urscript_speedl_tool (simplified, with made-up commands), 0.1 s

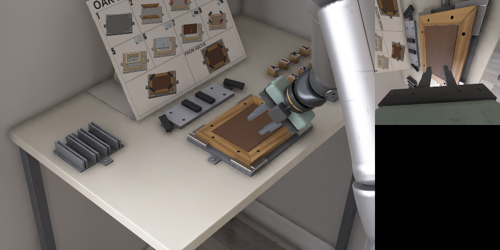R 161 749 1017, -51 77 39, 64 64 -43, 30. Camera 1665, 0 60 80, 100 0 0

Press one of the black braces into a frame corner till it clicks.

speedl(in_tool([-0.039, -0.147, 0.064, -0.70, -0.27, -0.62]), a=5)
rq_move(186)
